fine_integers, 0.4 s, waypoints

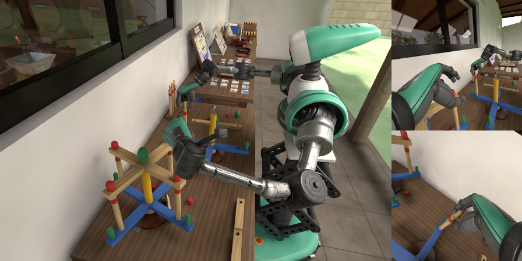R 560 48 250, -3 22 -97, 98 17 1, 10, tips 15 34 124, 24 61 125, 7 58 124, -10 43 56, -22 41 51. L 467 385 355, -1 -76 -65, -68 48 -56, 46, tips 15 -17 124, 24 -77 126, 6 -78 125, -10 -40 66, -22 -39 59. Base. Camera 317 978 774, 17 -81 -56, -98 -22 2
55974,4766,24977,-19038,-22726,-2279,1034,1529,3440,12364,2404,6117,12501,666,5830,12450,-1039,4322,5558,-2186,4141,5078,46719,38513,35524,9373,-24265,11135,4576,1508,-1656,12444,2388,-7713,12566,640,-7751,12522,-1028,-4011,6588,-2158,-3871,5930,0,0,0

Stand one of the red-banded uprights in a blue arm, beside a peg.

55635,5355,24194,-19254,-23023,-2148,0,1621,4125,12168,2299,5575,12322,603,5583,12319,-1016,4270,5560,-2141,4137,5075,46730,38448,35524,9373,-24264,11135,4550,1512,-1656,12445,2385,-7715,12564,637,-7754,12519,-1039,-4030,6595,-2127,-3835,5927,-48,-4,-2
